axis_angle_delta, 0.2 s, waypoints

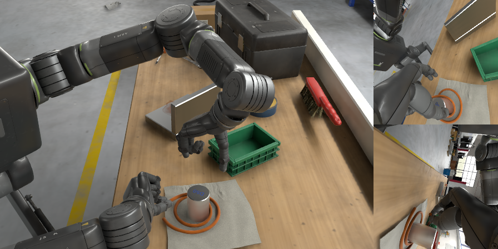R 448 222 879, 11 82 -57, -99 13 0, 0, tips 15 39 125, 17 55 127, 6 45 63, -10 43 56, -22 41 51. L 468 328 946, 7 -6 -100, 99 7 7, 78, tips 15 0 124, 24 -93 126, 6 -93 125, -10 -40 66, -21 -39 60. Camera 886 -175 1503, -56 59 -58, 73 68 0

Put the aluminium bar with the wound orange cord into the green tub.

right position: 0.1 -0.4 0.0; rotation: 0.19 -0.20 0.96 1.6; thumb: 0.1 1.5 -0.5; index: 0.2 -1.6 -0.6; middle: 0.0 0.0 0.0; ring: 0.0 0.0 0.0; little: 0.0 0.0 0.0
left position: 0.4 -2.2 -1.2; rotation: -0.32 -0.01 -0.95 14.8; gripper: 7.8; thumb: 0.0 0.0 0.0; index: 0.0 0.0 0.0; ring: 0.0 0.0 0.0; little: 0.1 0.0 -0.1
